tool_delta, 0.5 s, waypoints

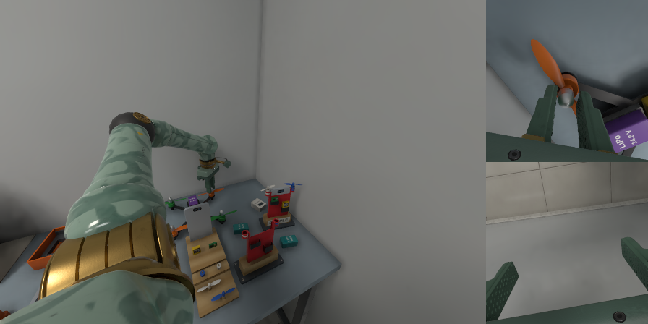R 440 366 -275, 0 100 0, -50 0 86, 110. L -150 441 618, 0 100 0, -32 0 -95, 22. Base. Head 60 26. Camera 503, 0 44 90, 100 0 0

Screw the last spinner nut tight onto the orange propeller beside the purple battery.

R500500500 L500500500500501487478 B500500500
